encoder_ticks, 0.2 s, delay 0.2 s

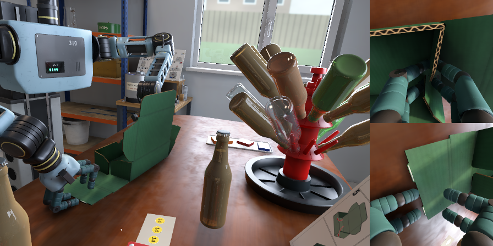R joints 91 68 -121 103 -65 40 118, 447 -231 757, 12 52 -85, 18 83 53, 33, tips 19 -24 109, 19 25 109, -19 25 109, -19 -24 109. L joints 101 28 -125 106 -94 57 161, 441 96 770, 10 -1 -100, 11 99 0, 0, tips 21 6 131, 19 -8 131, -19 -10 130, -19 6 131. Torso joints 622. Base. Camera 907 -622 1136, -41 87 -29, 89 44 7
3078,2821,673,3225,1305,2498,3392,33,19,-24,109,19,25,109,-19,25,109,-19,-24,109,3200,2364,630,3249,982,2701,3877,0,21,6,131,19,-8,131,-19,-10,130,-19,6,131,622,0,0,2048

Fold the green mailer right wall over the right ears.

3075,2795,677,3215,1315,2507,3411,34,19,-25,110,19,25,110,-19,25,110,-19,-26,110,3189,2361,616,3249,957,2687,3892,1,24,4,131,19,-1,130,-19,-4,127,-19,-9,123,621,0,0,2048
